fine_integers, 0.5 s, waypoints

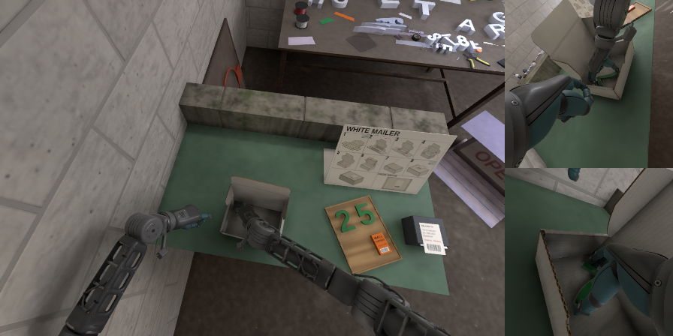R 392 9 881, 0 0 -100, 93 36 0, 87, tips 15 -5 124, 25 97 125, 6 98 125, -11 43 56. L 374 196 1009, 0 6 -100, -49 87 5, 0, tips 33 -78 95, 28 -109 122, 5 -40 64, -10 -38 59. Base. Head -5 66. Camera 219 -5 1812, 41 -4 -91, -9 -100 0
39219,929,88109,17694,25929,-48,8700,1461,-463,12388,2467,9713,12492,597,9762,12495,-1075,4312,5589,37359,19615,100906,-7933,30203,904,0,3289,-7771,9470,2842,-10914,12182,529,-3975,6428,-988,-3783,5877,0,0,0,-884,11512

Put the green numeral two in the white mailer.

37883,626,94968,17696,25928,-63,9600,1453,-1075,12342,2422,10293,12494,596,10419,12501,-972,4148,6232,37339,19583,100898,-7933,30203,905,0,3267,-7829,9420,2850,-10931,12176,526,-3976,6419,-997,-3782,5912,-4,-9,0,-886,11512
